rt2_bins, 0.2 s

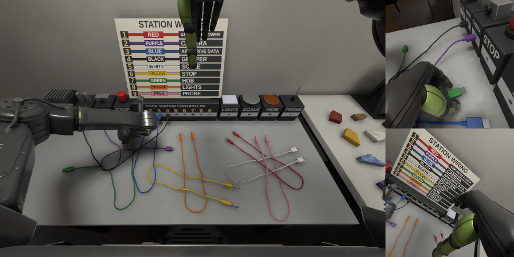R 426 1 1265, 0 0 -100, 100 0 0, 96, tips 15 -12 123, 21 106 124, 4 106 125, -13 107 122, -28 104 102. L 521 281 835, 42 8 -90, 22 -98 1, 16, tips 15 -25 124, 15 -69 126, 6 -44 74, -10 -40 66, -22 -39 59. Base. Head 0 51. Camera 99 1 1408, 62 0 -78, 0 -100 0

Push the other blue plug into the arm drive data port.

0 128 128 128 128 128 128 0 128 128 128 128 128 128 128 128 128 128 128 128 128 128 128 128 128 129 128 128 128 234 128 126 128 128 131 128 128 128 128 128 128 128 128 128 128 128 128 128 128 128
